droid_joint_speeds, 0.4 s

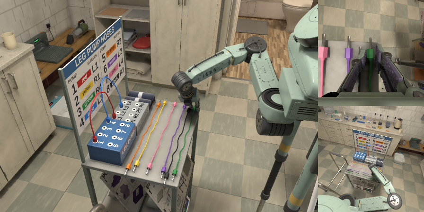R joints 83 110 -92 126 92 -106 -48, 538 -247 25, -22 -48 -85, -98 8 21, 22. Torso joints 606. Camera 479 859 858, 17 -78 -60, -98 -20 -1

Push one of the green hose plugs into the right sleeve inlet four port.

[0.00, 0.00, 0.00, 0.00, 0.00, 0.00, 0.00, 0.91, 0.000]
